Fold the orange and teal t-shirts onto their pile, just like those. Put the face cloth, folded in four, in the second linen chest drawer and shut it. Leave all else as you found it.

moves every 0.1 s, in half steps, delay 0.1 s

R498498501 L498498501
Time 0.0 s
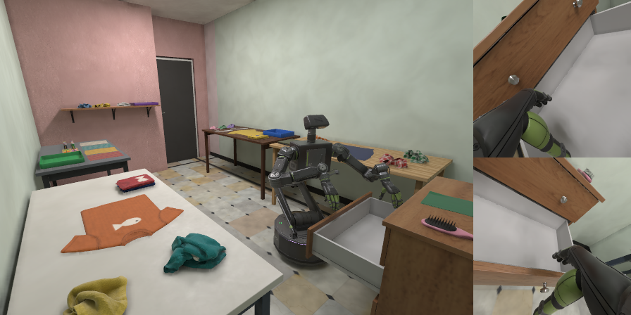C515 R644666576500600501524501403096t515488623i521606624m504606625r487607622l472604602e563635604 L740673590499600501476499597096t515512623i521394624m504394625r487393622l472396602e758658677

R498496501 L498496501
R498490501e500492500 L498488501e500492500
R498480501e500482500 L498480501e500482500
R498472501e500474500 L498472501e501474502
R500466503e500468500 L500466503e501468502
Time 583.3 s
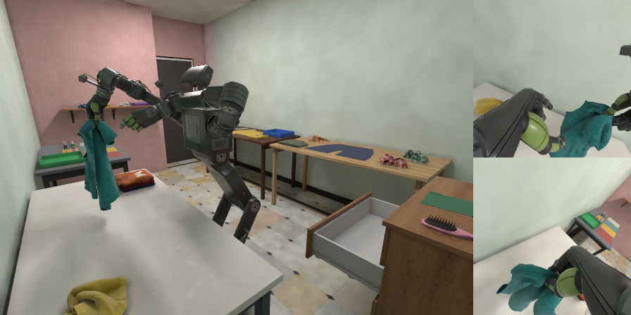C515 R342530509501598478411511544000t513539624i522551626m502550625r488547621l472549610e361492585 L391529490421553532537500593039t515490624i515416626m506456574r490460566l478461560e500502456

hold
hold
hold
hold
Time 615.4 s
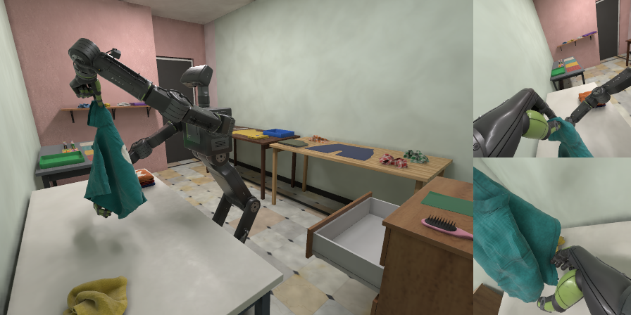C515 R369614480595520478477500403070t515504625i521589625m504589625r488590622l472592608e366573571 L372505471499591542580526446000t516462625i517450625m506455563r490457556l478458551e447509463

R528500514
R529500513
R531500509
R532500504
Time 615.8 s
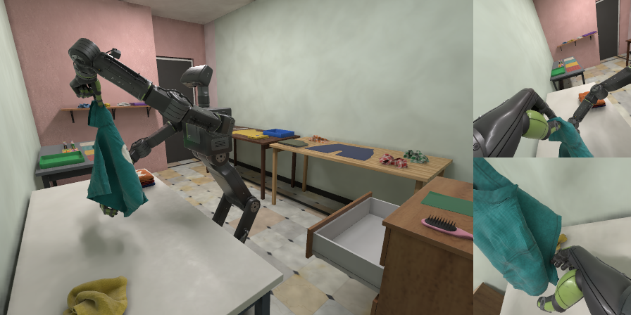C515 R375615483595520478477500403070t515504625i521589625m504589625r488590622l472592608e361575580 L372505472499591542580526446000t516462625i517450625m506455563r490457556l478458551e447509463

R530500500
R527500500
R524500499
R514498499
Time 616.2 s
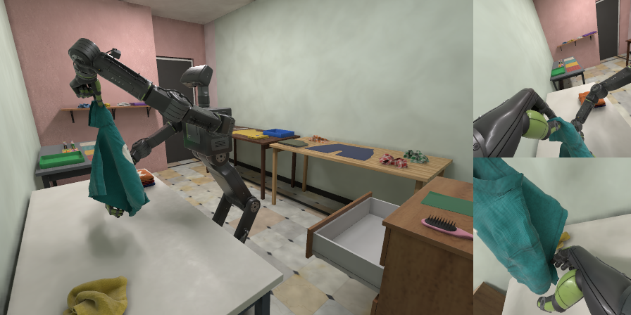C515 R382615483595520478477500403070t515504625i521589625m504589625r488590622l472592608e360576583 L372505471499591542580526446000t516462625i517450625m506455563r490457556l478458551e447509463

R506498501
hold
hold
hold
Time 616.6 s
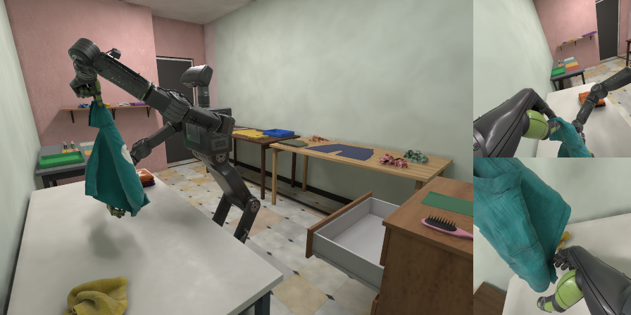C515 R383616483595520478477500403070t515504625i521589625m504589625r488590622l472592608e360576583 L372505471499591542580526446000t516462625i517450625m506455563r490457556l478458551e447509463

hold
hold
hold
hold
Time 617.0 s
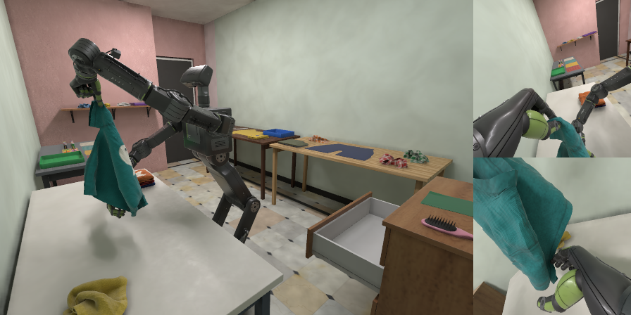C515 R383616483595520478477500403070t515504625i521589625m504589625r488590622l472592608e360576583 L372505472499591542580526446000t516462625i517450625m506455563r490457556l478458551e447509463

hold
hold
hold
hold
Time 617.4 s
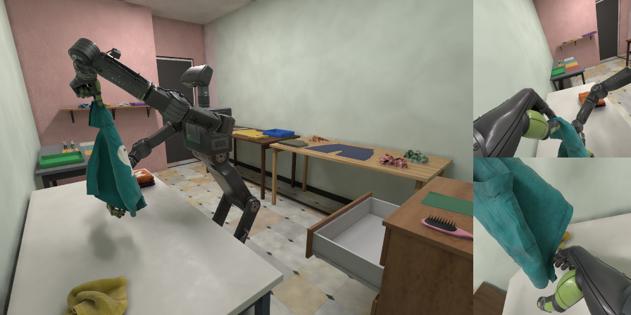C515 R383616483595520478477500403070t515504625i521589625m504589625r488590622l472592608e360576583 L372505471499591542580526446000t516462625i517450625m506455563r490457556l478458551e447509463

hold
hold
hold
hold
